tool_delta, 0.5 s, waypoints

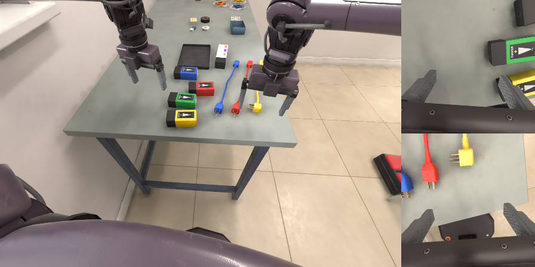R 181 349 363, 0 100 -1, 97 0 -26, 110. L -172 336 469, 3 100 4, 94 -1 -35, 99. Camera 1239, 0 80 60, 100 0 0

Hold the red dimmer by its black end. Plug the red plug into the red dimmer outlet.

R556430539500501507440 L554545522489528560458
